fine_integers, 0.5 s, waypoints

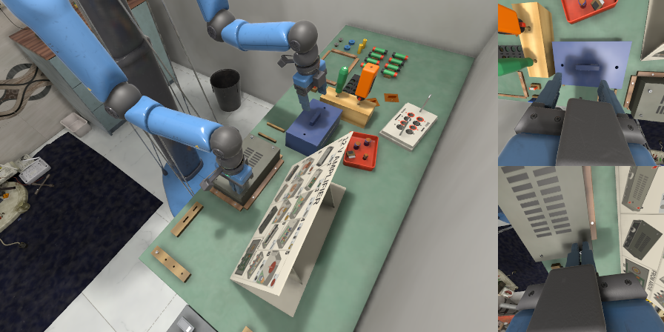R 481 -151 87, 0 0 -100, 100 1 0, 8. L 523 217 172, 18 15 -97, -17 -97 -18, 71. Base. Camera 785 -396 780, -39 39 -83, 80 59 -9
48074,-15149,8749,-22020,-22341,31,769,52284,21734,17198,-29471,2720,-2550,7087,0,0,0

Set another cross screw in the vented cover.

48091,-15150,8454,-22024,-22341,33,2277,52289,21728,17199,-29470,2720,-2550,7087,-4,1,0
